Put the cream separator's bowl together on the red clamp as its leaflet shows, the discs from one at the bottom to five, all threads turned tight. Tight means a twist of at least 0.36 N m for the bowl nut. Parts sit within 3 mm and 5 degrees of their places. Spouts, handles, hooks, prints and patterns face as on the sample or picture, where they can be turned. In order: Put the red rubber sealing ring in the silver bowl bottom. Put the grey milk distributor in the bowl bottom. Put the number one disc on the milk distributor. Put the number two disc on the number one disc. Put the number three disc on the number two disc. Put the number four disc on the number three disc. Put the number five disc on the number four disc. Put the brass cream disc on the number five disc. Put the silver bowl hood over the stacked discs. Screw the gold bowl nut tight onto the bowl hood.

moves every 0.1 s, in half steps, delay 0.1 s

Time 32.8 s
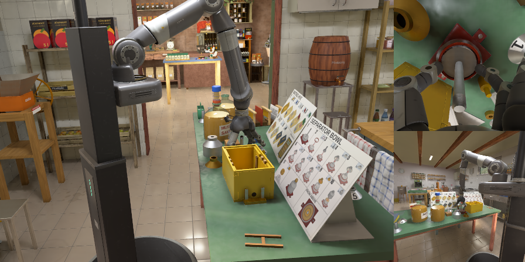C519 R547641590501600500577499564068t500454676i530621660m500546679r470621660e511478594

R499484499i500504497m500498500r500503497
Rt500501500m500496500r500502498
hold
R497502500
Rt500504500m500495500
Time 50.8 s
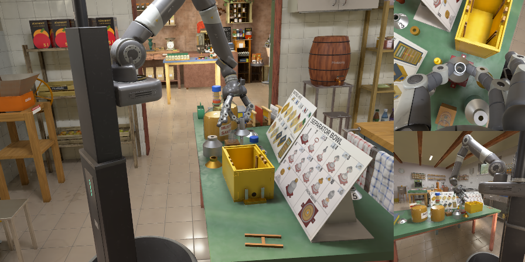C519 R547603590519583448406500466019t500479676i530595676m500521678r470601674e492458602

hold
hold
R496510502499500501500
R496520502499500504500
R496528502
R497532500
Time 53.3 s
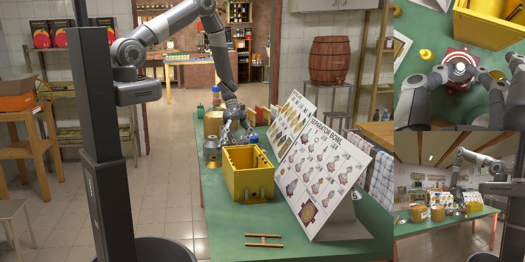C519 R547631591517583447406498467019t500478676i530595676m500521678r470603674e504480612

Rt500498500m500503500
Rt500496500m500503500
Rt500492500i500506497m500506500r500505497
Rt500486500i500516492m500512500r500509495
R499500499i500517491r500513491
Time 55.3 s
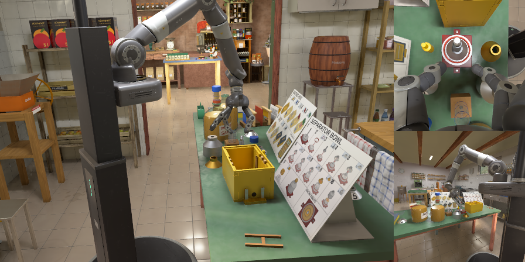C519 R546620606496589455400499507050t500462676i530624657m500535678r470625657e505474604

R508502527513536498500
R508504524511536497500
R509504522511534497500
R512504520511534497500
R513506518510536496500
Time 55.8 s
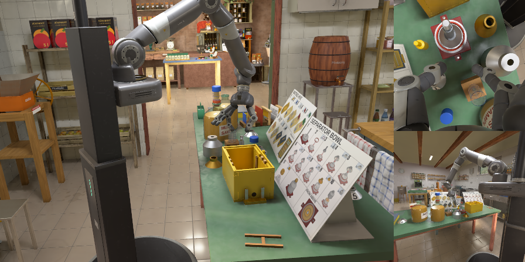C519 R548621613486593467407499537050t500462676i530624657m500535678r470625657e508477600

R513506515511536494500
R514506517511534494500
R516506515510534493500
R519508512508536491500
R517508511508536491500
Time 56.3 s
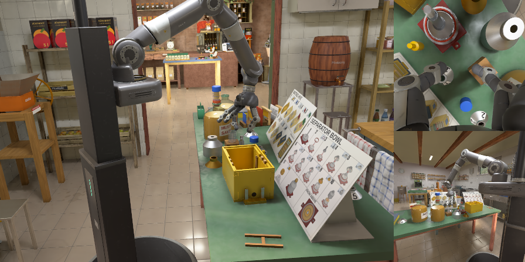C519 R553623618482597481425499567050t500462676i530624657m500535678r470625657e511479595

R519508510508534491500
R520508508508534491500
R523508508507536490500
R524510507505536489500
R524512504504534490500
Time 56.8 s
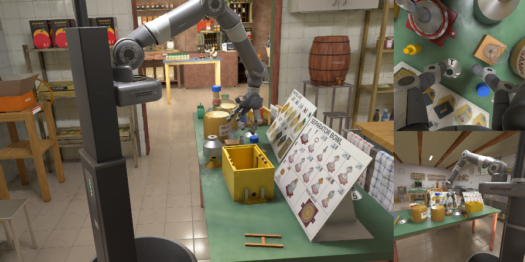C519 R560625622487599494456500590050t500462676i530624657m500535678r470625657e513480592

R526512502504534490500
R528514499505536489500
R531516499504536487500
R532520498501534487500
R530524498501530490500
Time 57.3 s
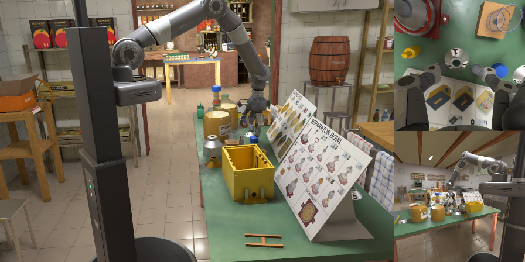C519 R570629622496600500489500599050t500462676i530624657m500535678r470625657e514483593

R521530495501522493500
R514526494500514494500
R506514497
hold
R497500500
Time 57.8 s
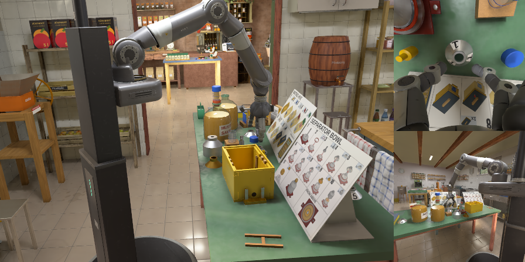C519 R574635621499600500501500600050t500462676i530624657m500535678r470625657e516488595

hold
R497506500
R497522500
R496538499
R496546499
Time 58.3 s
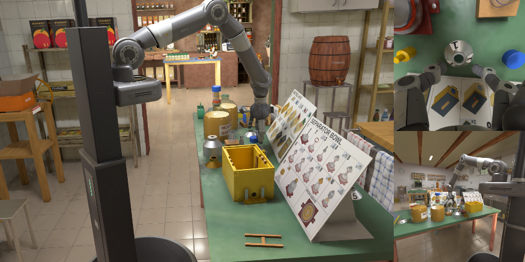C519 R573639621500600500501500600050t500462676i530624657m500535678r470625657e517491595

R497544500
R497540500
R499530499
R499516499
hold
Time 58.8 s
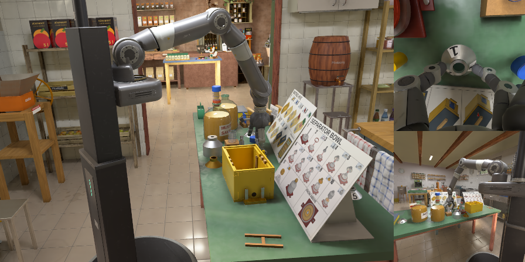C519 R573648621499600500501500600050t500462676i530624657m500535678r470625657e519498596

hold
Rt500503500m500498500
R497500500t500505500m500495500
Rt500505500
Rt500505500m500495500
Rt500505500m500495500
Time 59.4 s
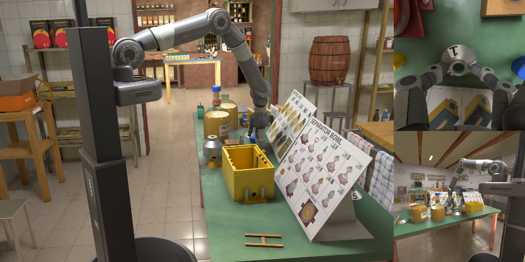C519 R573648621500600500501500600041t500467676i530624657m500531678r470625657e519498596

Rt500505500m500495500
Rt500505500m500495500
Rt500501499i500500501m500498499
Rt500504499i500498502m500493498r500496503
Rt500504498i500494505m500492497r500493506
Rt500505498i500493506r500493506
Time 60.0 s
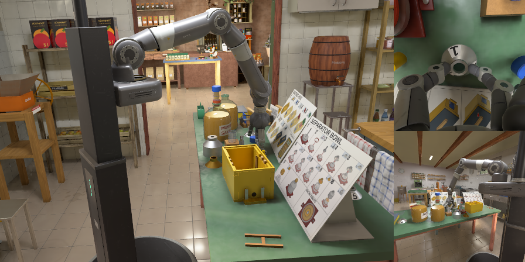C519 R573648621500600500501500600034t500470676i530625657m500527678r470624657e519498596

Ri500492506r500493505
R496500499t500505499i500492506m500494499r500492506
R497498500i500492506r500492505
R499498499i500493505r500494504
R499496499t500505499i500492505m500492498r500493504
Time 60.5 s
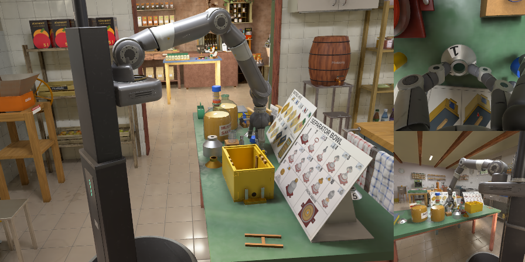C519 R573648622500600500501500600032t500472675i530612667m500526678r470611667e519498596

R499494499t500506498i500493504m500490497r500494504
R496482499i500492504r500493504
R496468499500498500500t500507498i500492504r500493504
R491446492500488500500i500492504r500493504
R483428483500474500500i500494503m500490497r500493504
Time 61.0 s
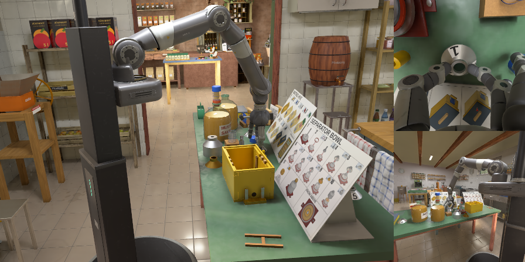C519 R573644621500600500500500600031t500472675i530601673m500526678r470602672e518494596

R480428478500466500500
R478438476500464500500
R478450476500464500500
R478456476499462501500
R478462476499462501500
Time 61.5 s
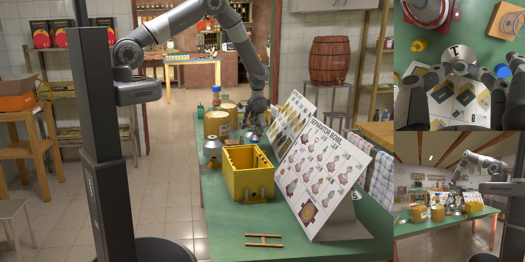C519 R569626616501600501470500595031t500472675i530596676m500526678r470596676e512478587

R478466476500464500500
R478470476500464500500
R480472475500464500500
R480476478500464500500
R478478476499464501500
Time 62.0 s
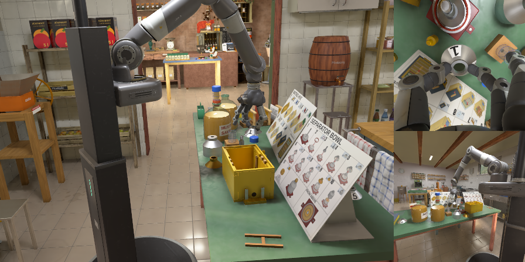C519 R563616609501600500438500578031t500472675i530596676m500526678r470595676e508468579

R477482478499464501500
R478482476500464500500
R478486476500462500500
R478488476500462500500
R478490476500464500500
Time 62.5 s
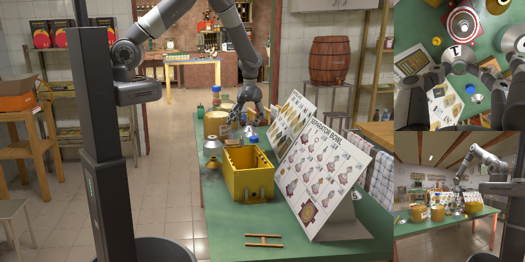C519 R558611603501600500414500551031t500472675i530596676m500526678r470595676e504463571

R478492476500464500500
R478494476499464501500
R478496476499464501500
R478498476500464500500
R480500478500464500500
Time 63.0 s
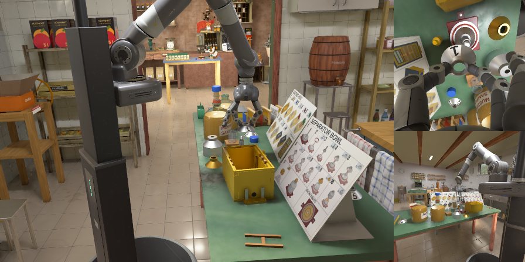C519 R552609596500600500401500517031t500472675i530596676m500526678r470595676e501460564

R478502476500464500500
R480506478500466500500
R483510481500472500500
R487512485500478500500
R491508492500488500500
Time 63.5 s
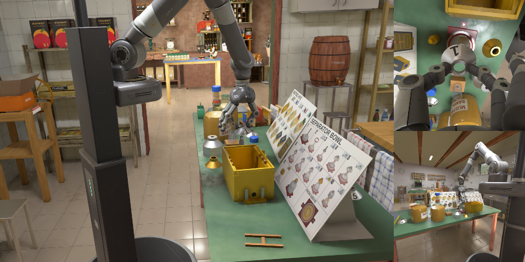C519 R547610590500600500402500482031t500472675i530596676m500526678r470595676e499459557

hold
R497500500500500500500
hold
R497502500
R499506501500498503500
R501510501500494508500
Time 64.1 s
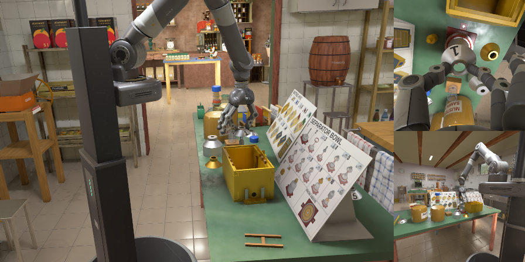C519 R547611589499600500403499478031t500472675i530596676m500526678r470595676e500460556

R500528500500494508500
R499550499
R497556500
R499550501
R497546500
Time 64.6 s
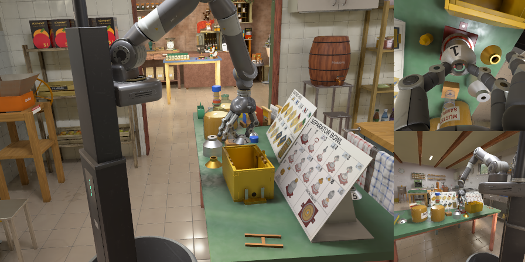C519 R547622590495600500403495475031t500472675i530596676m500526678r470595676e506467556

R496544499
R499548499
R497556500
R497548500
R497532500
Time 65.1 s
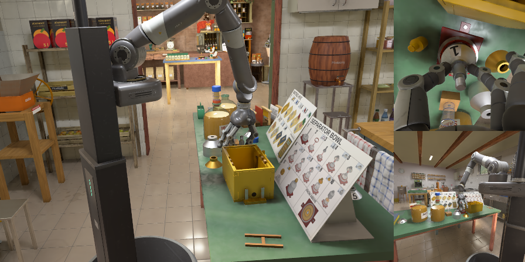C519 R547636590495600500403495475031t500472675i530596676m500526678r470595676e513477559

R497514500
R497504500
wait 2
Rt500503499m500494498
Rt500501500m500499500
Rt500499500m500501500
Rt500497500m500502500
Rt500496500m500503500
Rt500493500i500505498m500506500r500505497
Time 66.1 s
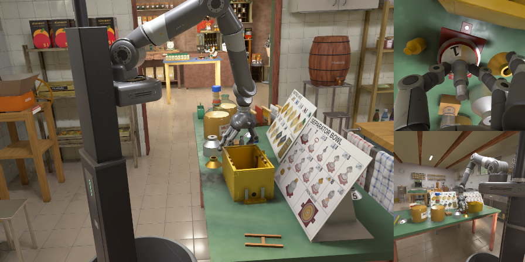C519 R547638590496600500403496475034t500471675i530596676m500528678r470595676e515480560

Rt500492500i500515492m500507500r500516491
Ri500517490r500517490
Rt500497500i500516490r500516490
Ri500514490r500514490
R497494500i500511491r500511491
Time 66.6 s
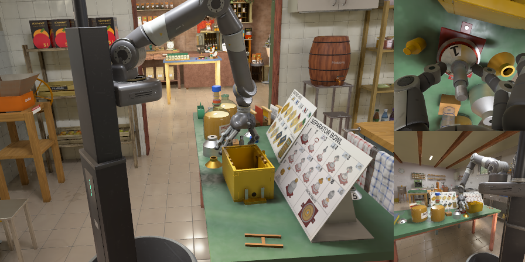C519 R547638590496600500403496475050t500463675i530615665m500535678r470614665e515480560

R497474500i500508494r500508494
R500458503500502500500
R502454510500510500500
R503460520500518500500
R506464531500526500500
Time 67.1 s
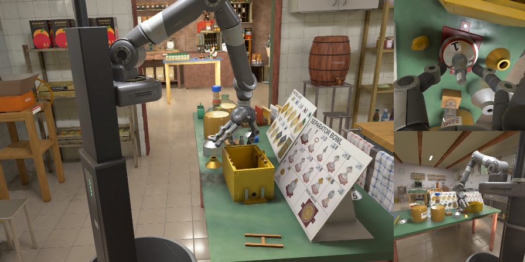C519 R548629591496600500402496480050t500463675i530625657m500536678r470625657e511473560

R509470539500532500500
R509474542500536500500
R509476542501536499500
R509480542501536499500
R509482542500536500500e502500544
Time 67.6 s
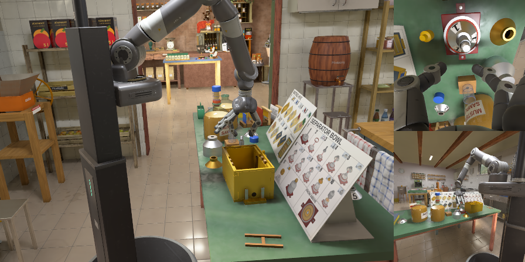C519 R550622601496600502400496509050t500463675i530624657m500536678r470624657e509469565

R511482544500536500500
R511484544499536499500
R508486541499536499500
R509486542501536499500
R509488542500536500500
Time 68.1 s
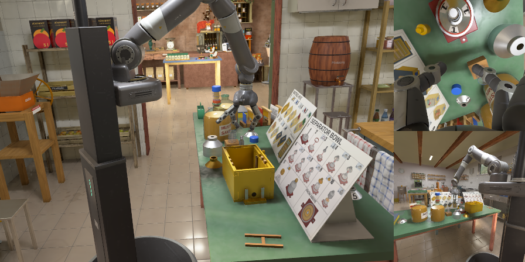C519 R554617613497600502410497544050t500463675i530624657m500536678r470624657e507467576

R509488542500536500500
R508490544500536500500
R509490542499536499500
R509492542499536499500
R509492545501536499500
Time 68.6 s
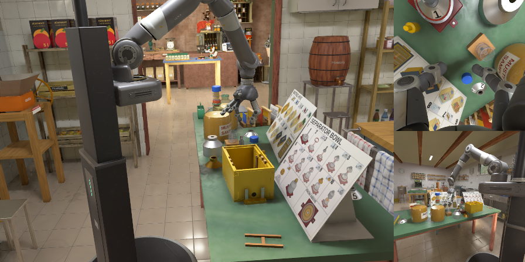C519 R558613627499600502434497575050t500463675i530624657m500536678r470624657e506467588

R509494542500536500500
R509496542500536500500
R509498542499534499500
R509498542499534499500
R509498542500536500500
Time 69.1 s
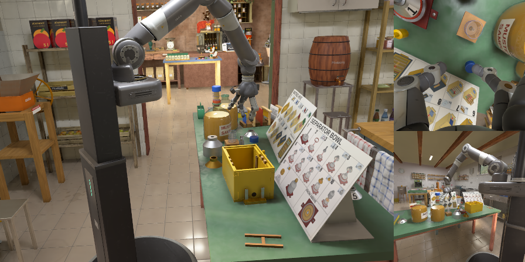C519 R560612638499600502461498592050t500463675i530624657m500536678r470624657e505469596

R509500542500536500500
R511502541501536499500
R508502544501536499500
R508504541499536499500
R509506542499536499500
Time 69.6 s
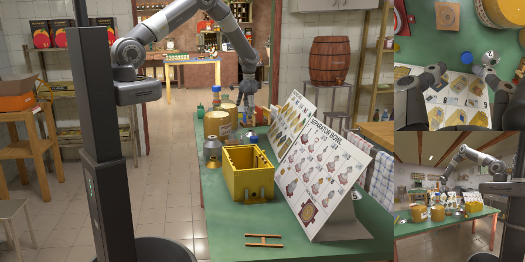C519 R564612651500600502499498600050t500463675i530624657m500536678r470624657e503475608

R509510542500536500500
R509512542500536500500
R509512542500536500500
R509514542500536500500
R508518541500534500500
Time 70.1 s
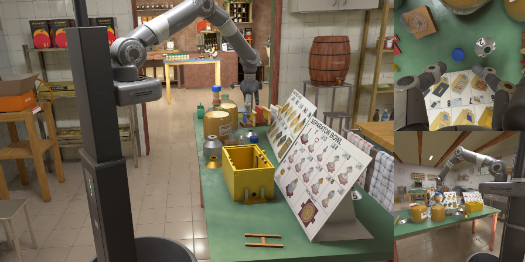C519 R567614662500600501531499595050t500463675i530624657m500536678r470624657e503481617

R508520541501534499500
R509522542501536499500
R511526541500536500500
R509530542500536500500
R508536541501536499500
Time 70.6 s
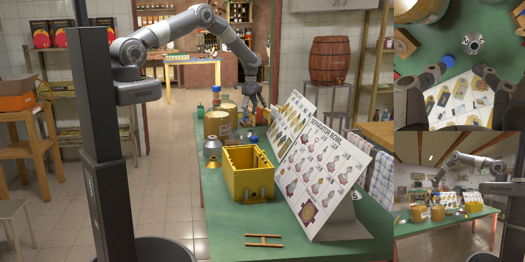C519 R571620674500600500562500578050t500463675i530624657m500536678r470624657e503494626

R509542539501536499500
R506546537500530500500
R505546527500522500500
R502538516501514499500
R497518503
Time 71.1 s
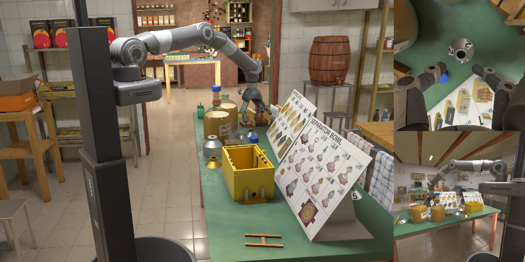C519 R574632685499600500583501556050t500463675i530624657m500536678r470624657e503513633

R496504499501502499500
R497498497
hold
hold
hold
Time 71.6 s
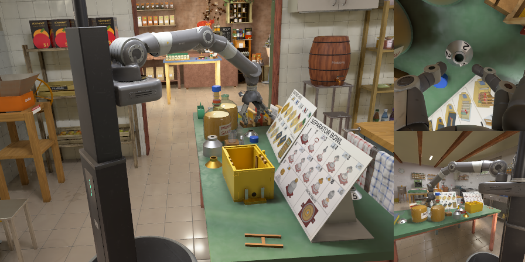C519 R574634685500600500585500553050t500463675i530624657m500536678r470624657e503516633

hold
R496500496
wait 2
R497518497
R497536497
R498546496
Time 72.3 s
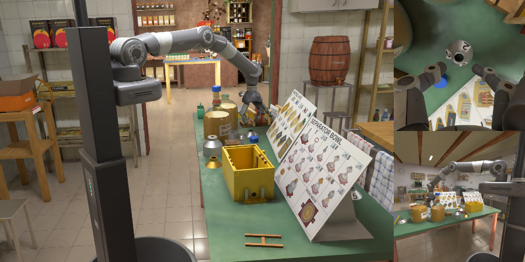C519 R574636685500600500585500553050t500463675i530624657m500536678r470624657e503517633

R497544497
R496542496
R497534497
R497520497
R494506497
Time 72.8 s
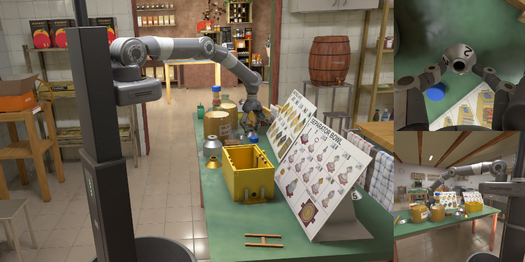C519 R574647685500600500585500553050t500463675i530624657m500536678r470624657e504529633

hold
hold
Rt500503500m500496500
Rt500504500m500495500
Rt500504500
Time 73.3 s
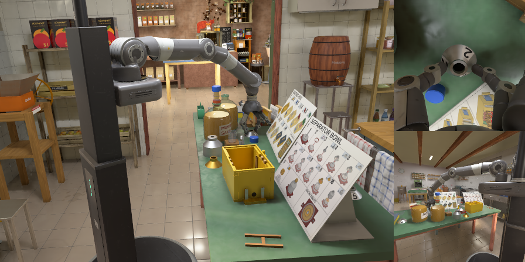C519 R574648685500600500585500553045t500464675i530624657m500533678r470624657e504529633

Rt500504500m500496500
Rt500504500m500496500
Rt500504500m500496500
Rt500504500m500496500
Rt500499500m500499500
Rt500502500i500498502m500495499r500499501
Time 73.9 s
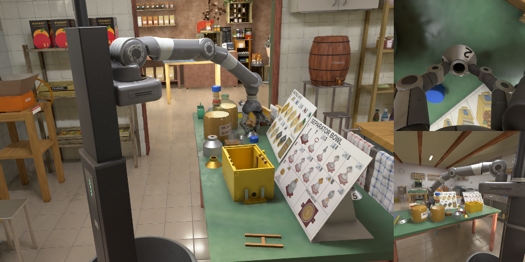C519 R574648685500600500585500553036t500469676i530624657m500528678r470624657e504529633

Rt500504499i500494505m500493498r500495504
Ri500493506r500493506
R496498496t500505499i500494505m500493498r500493506
Ri500493505r500492506
R496498496t500505499r500495504
R496496496t500506499i500494504m500493499r500497502
